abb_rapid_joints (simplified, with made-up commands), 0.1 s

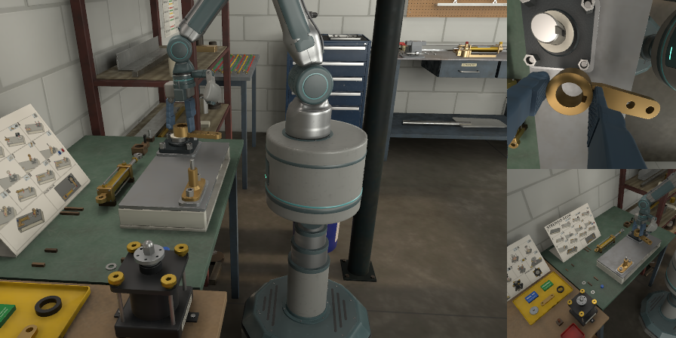R joints -15 15 126 1 42 -66, 413 110 1000, -6 0 -100, -98 17 5, 55. Torso joints 207. Base. Camera 56 1380 1441, 11 -91 -41, -99 -12 0
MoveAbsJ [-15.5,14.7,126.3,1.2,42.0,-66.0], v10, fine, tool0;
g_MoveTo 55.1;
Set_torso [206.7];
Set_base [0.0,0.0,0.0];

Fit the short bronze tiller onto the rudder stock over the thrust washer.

MoveAbsJ [-11.6,14.1,124.1,-0.7,44.7,-78.0], v300, fine, tool0;
g_MoveTo 45.6;
Set_base [0.0,-0.1,0.0];
